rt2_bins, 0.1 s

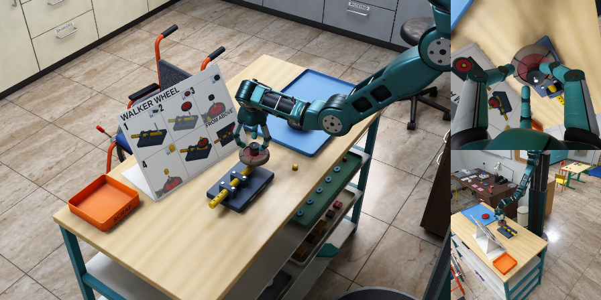R 560 -139 130, 0 0 -100, -15 99 0, 49, tips 0 -31 153, 31 18 153, -27 16 152. Base. Camera 137 1105 1201, 29 -71 -64, -93 -37 -2

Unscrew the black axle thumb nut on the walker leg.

0 121 126 128 128 128 128 177 128 128 128 127 127 128 128 128 128 128 128 128
